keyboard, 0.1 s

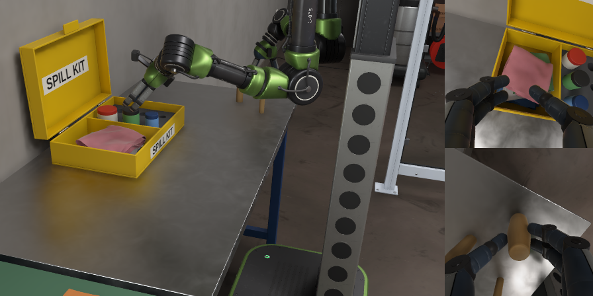R 186 642 1982, 1 100 0, 96 -1 29, 26, tips 0 -23 145, 12 20 147, -12 20 146. L -221 512 1355, -62 77 18, 16 -10 98, 26, tips 0 22 145, 12 -21 147, -12 -21 146. Base. Camera 713, 2 43 90, 100 -4 0

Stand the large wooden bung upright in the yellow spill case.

R> r5 x18 thumb 0 2 -1 index 0 -2 -1 middle 0 -2 -1
